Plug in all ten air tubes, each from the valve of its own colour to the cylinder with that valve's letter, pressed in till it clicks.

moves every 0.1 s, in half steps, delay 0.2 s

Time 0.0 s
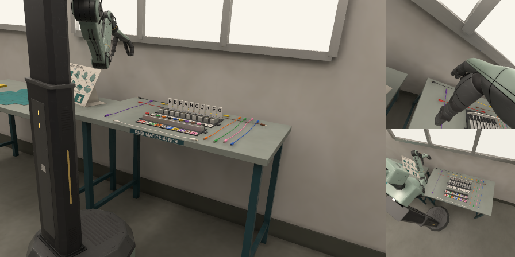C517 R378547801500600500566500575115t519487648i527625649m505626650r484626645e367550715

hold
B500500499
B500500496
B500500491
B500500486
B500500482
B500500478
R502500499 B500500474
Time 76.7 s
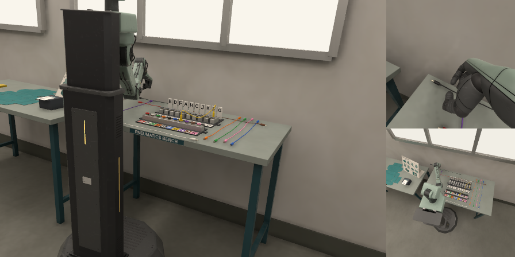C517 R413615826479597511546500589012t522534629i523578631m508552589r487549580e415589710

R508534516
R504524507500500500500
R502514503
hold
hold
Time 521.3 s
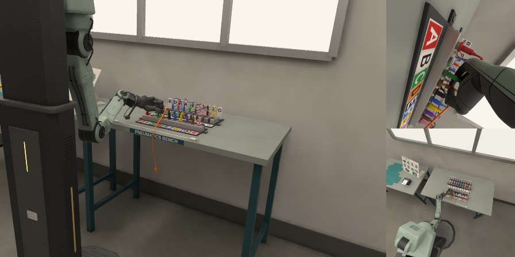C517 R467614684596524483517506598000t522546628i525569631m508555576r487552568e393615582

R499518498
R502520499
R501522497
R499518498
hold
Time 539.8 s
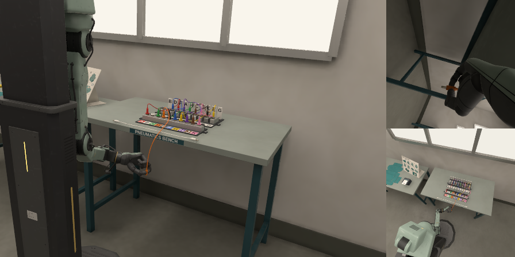C517 R450679623578535448558488580000t521543628i526567630m508554576r486551567e387618551

R478378481502512484500
R483372490503512486500
R489368498502510489500
R496366508503508491500
R501368516503506491500
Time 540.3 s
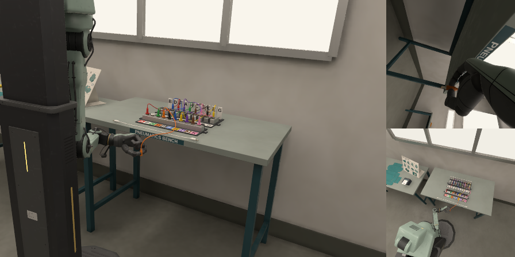C517 R445642618576528441565478573000t521543628i526567630m508554576r486551567e388618543

R507368524502504492500
R509368530502502492500
R508368533503500493500
R509370538503498493500
R510372544504498492500
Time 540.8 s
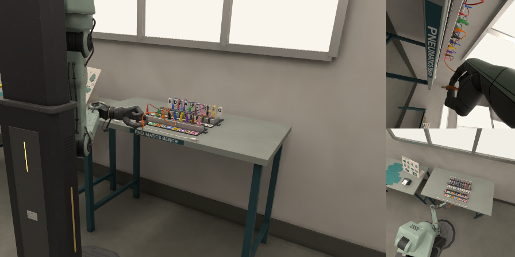C517 R446609625576527441565473571000t521543628i526567630m508554576r486551567e388619552

R510374551503498493500
R511376555504498495500
R512380560504496495500
R513384566504494495500
R515388572504494495500
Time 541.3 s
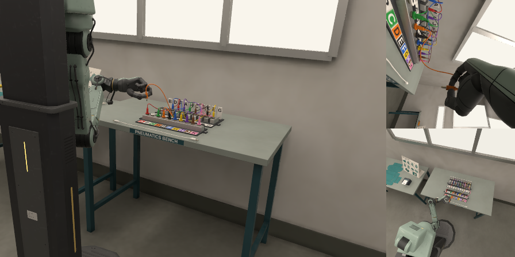C517 R449575639578526444562468572000t521543628i526567630m508554576r486551567e387616578

R518394577502494496500
R521402585502492496500
R527414593501492497500
R532426601502490499500
R538452612502488499500
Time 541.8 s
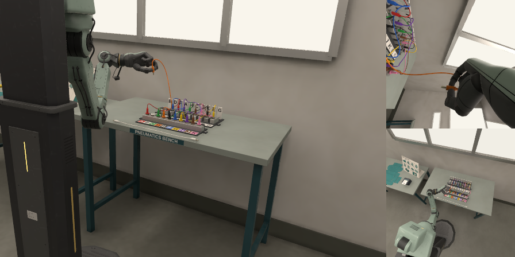C517 R455546662582525448557465574000t521543628i526567630m508554576r486551567e389603610

R544478618500488500500
R546508618499488503500
R547534616499486503500
R544560611498484504500
R541578603499484506500
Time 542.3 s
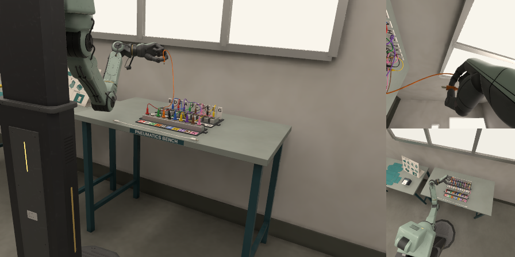C517 R467542694586526456551466579000t521543628i526567630m508554576r486551567e395588628

R534594593500486507500
R529604582498486508500
R520612576498484508500
R511616570498484508500
R496618561497484509500
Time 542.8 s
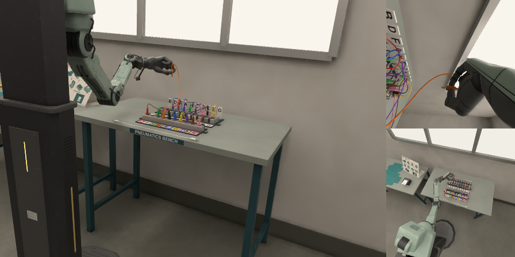C517 R476567719589530465544471585000t521543628i526567630m508554576r486551567e400583632

R479618551497486509500
R470612535498488508500
R471600522498488508500
R478588510498490508500
R488576503500494507500
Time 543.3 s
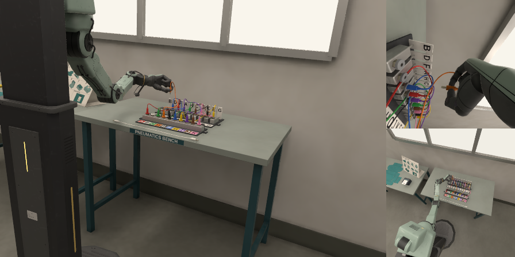C517 R471599733590536474535477591000t521543628i526567630m508554576r486551567e398581633

R496558501501496504500
R500540500499496503500
R500524500
R500512500
hold
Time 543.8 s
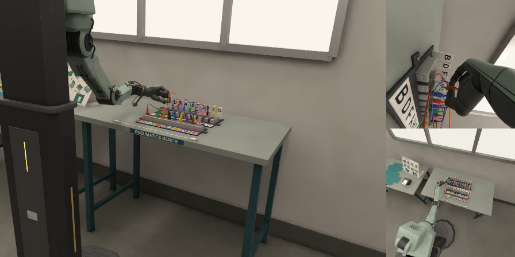C517 R470611733589538477533478592000t521543628i526567630m508554576r486551567e398583632

hold
hold
R499508498503502501500
R499516498506502498500
R497514499
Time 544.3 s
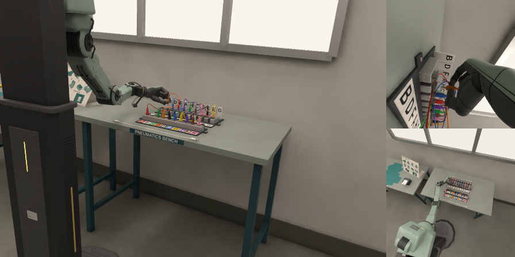C517 R470612733589539477534476591000t521543628i526567630m508554576r486551567e398583632

R499510498
R500508500
R500506500
R500504500
hold
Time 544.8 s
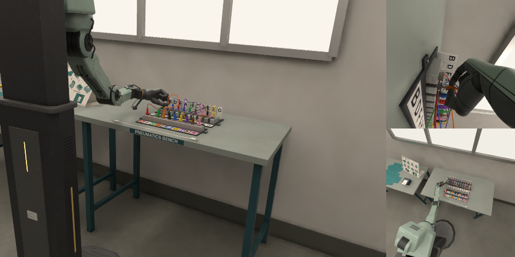C517 R470614733590538477534475591000t521543628i526567630m508554576r486551567e398582633

hold
R500506500t504520489i503480487
R500510500t505526485i504475483
R500512500t506526484i505475482
R502512499
R502514499t507526484
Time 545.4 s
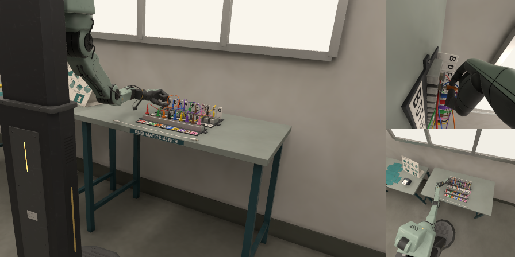C517 R469615733590538477534475591000t520543628i525567630m508554576r486551567e398582633

R502518499i506475482
R500516500
R499516498
R501516497
R502516499
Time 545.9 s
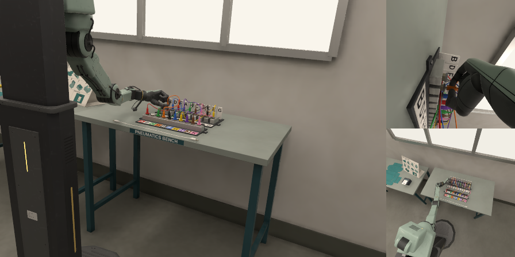C517 R469617733590538477534474591000t519544627i525567630m508554576r486551567e398581634

hold
hold
R501508497
R501502497t507524486i505476484
Rt506518490i504483489m500500503r501499503
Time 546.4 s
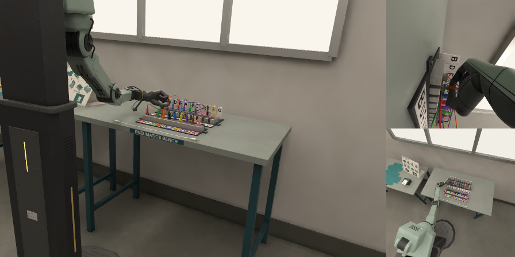C517 R469617733589539477534474591000t519544627i525567630m508554576r486551567e398581633

Rt504505497i501496496m500498508r501499506
Rt503496501i499507500m500498510r501498511
Rt503494501i499508500m500500506r500498510
R500502500i499507501m500500503r500499508
Rm500500503r500500505
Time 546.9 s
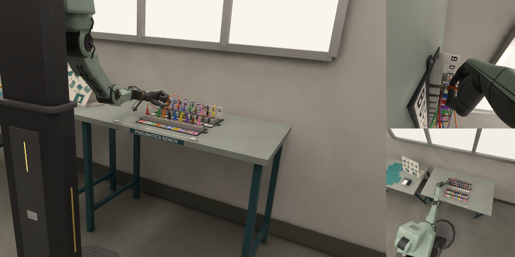C517 R469617733589539477534475591003t522540628i524572630m508552585r487549578e398582633

Ri500500501m500500503
Rt500500501i500499500m500500503
R500494500497500499500t500501500m500501502
R501488502496498501500t500501500r500500498
R500484500496498501500
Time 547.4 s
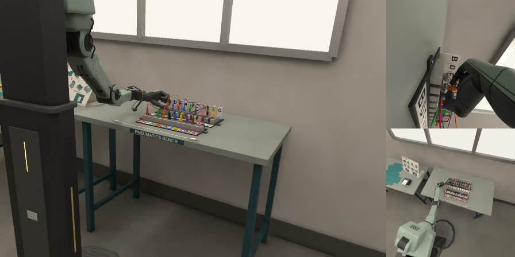C517 R469617733590538477534475591007t522537629i524575631m508552589r487549582e398582633

R501484497496498501500r500500498
R502484499494498499500
R500486500494498499500
R500490500
R500496500498500501500
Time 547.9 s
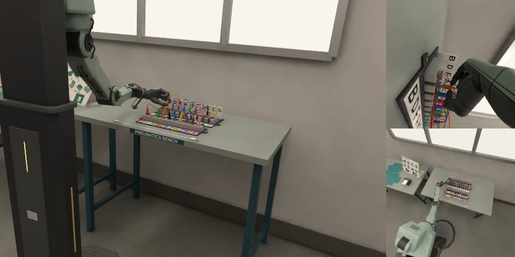C517 R470613733590537477532480593006t523538629i524575631m508552590r487549580e398583632

hold
Ri500498500
Rt500504500i501495500
hold
Ri501495500
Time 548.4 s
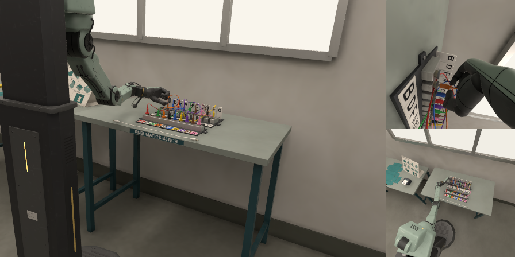C517 R470612733590537477532481593006t523538629i524574631m508552590r487549580e398583632

Rt499503500i500495500
Ri500495500
Rt500503500i501495500
Rt501502498i501497498r500500499
Rt502510495i502490494m500500496r500500496
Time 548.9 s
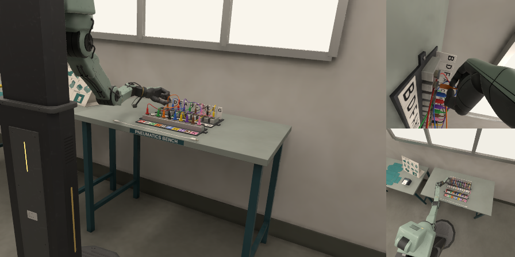C517 R470612733590537477532481593000t522543629i525567631m508552590r487549580e398583632

Rt503516492i503485491
R500502500t503517491i503484490m500500496r500500496
R500506500t503517491m500500496r500500497
R500510500t503519489i504483489m500500496r500500497
R500514500t504521488i504481488m500500496r500500497
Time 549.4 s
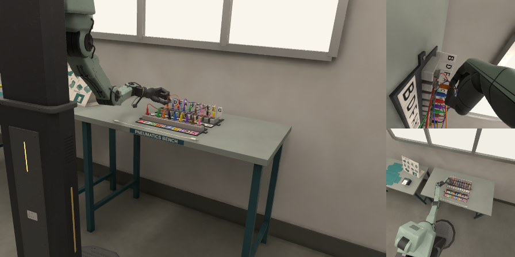C517 R470612733590537477532481593000t521545628i525564630m508553585r487549575e398583632

R499518498t504522487i504480487m500500496r500500497
R501520497m500500496r500501497
R501524497m500500496r500501497
R501528497
R501530497m500501498r499501498
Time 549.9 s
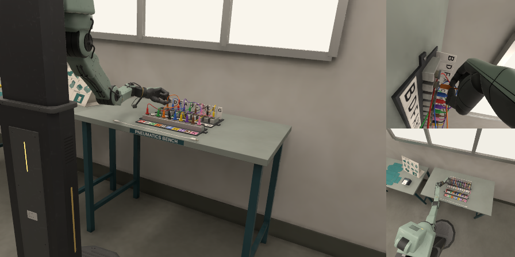C517 R470612733590537477532480593000t520546628i525565630m508553579r487549571e398583632

R502532496
R499530496
R498534494r500501499
R499538496
R499538496
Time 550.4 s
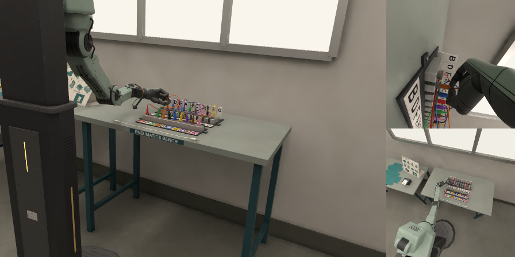C517 R470613732590537477532479592000t519547627i525565630m508554576r486551568e398583632

hold
hold
R499520496
R499506496t506519488
R499502496t505513492i503486491m500500503r500499502
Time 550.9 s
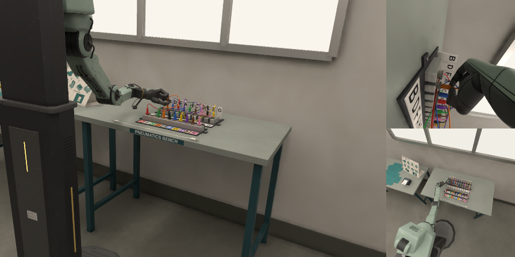C517 R470613732590538478532479592000t519547627i525565630m508554576r486551568e398583632

Rt503500498i500500497m500498508r500499506
Rt502490502i498510501m500500509r501496509
Rt502489502i498512501m500499508r501497508
Rt501488502i498511501m499500506r500499506
Rt500496500i499504500
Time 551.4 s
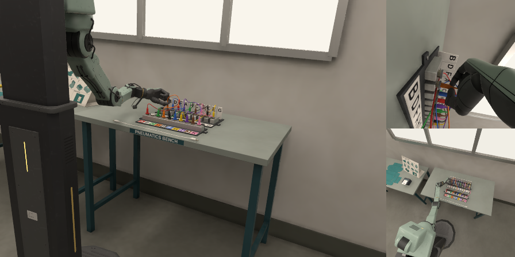C517 R469614732590537477532481593004t522540629i524573630m508553586r487548576e398584631

Rm500500502
Rt500500499r500500501
R492496503t500499500
R483492504
R476482507
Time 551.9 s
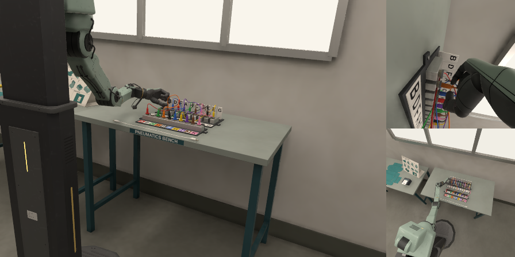C517 R469613732590537477532481593011t522535628i523578630m508552589r487548580e398584631

R475472505
R482458505
R489446502
R494440502
R494442502
